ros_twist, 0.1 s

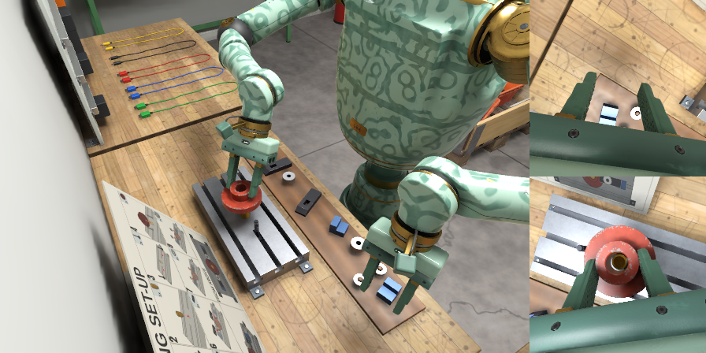R 486 24 128, 40 24 -88, 51 -86 0, 47. L 394 368 126, 29 10 -95, 33 -94 0, 51. Base. Camera 694 545 688, -33 -65 -69, -88 48 -3

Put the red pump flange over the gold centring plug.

right_twist: {linear: {x: -0.002, y: 0.005, z: -0.019}, angular: {x: -0.04, y: 0.02, z: 0.06}}
right_gripper: {position: 0.037}
left_twist: {linear: {x: 0.000, y: 0.000, z: 0.000}, angular: {x: 0.00, y: 0.00, z: 0.00}}
left_gripper: {position: 0.051}
cmd_vel: {linear: {x: 0.000, y: 0.000}, angular: {z: 0.00}}
